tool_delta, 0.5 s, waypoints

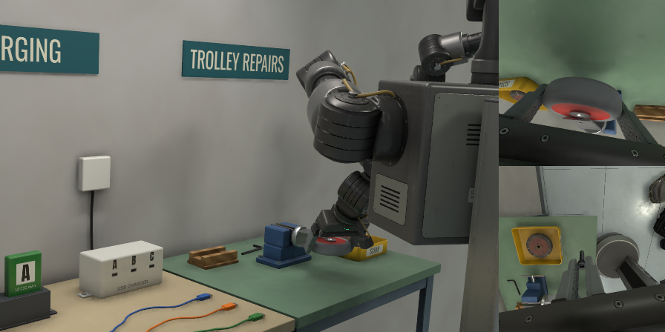R 464 223 1782, 0 100 0, 87 0 -50, 12. L 217 427 1608, -19 77 61, -95 0 -30, 99. Base. Camera 1352, 1 15 99, 100 -6 0

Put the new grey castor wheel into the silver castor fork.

R500500500500500500488 L491502506500500500490 B500500501
